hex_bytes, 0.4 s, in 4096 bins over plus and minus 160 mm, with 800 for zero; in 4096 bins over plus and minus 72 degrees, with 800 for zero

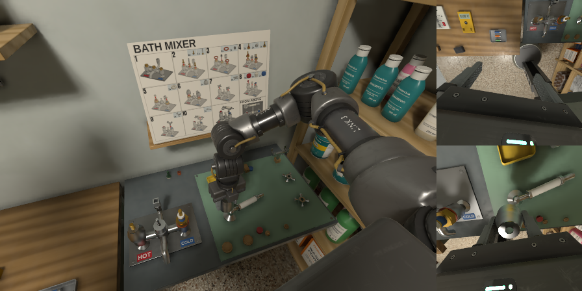R 29 634 378, 0 100 0, 91 0 41, 52. L -401 230 104, 0 100 0, 100 0 7, 110. Base. Head -27 43. Camera 761, 0 69 73, 100 0 0

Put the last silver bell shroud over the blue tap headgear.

89F3AC6278008008009E0800800800800800800000800800800800800
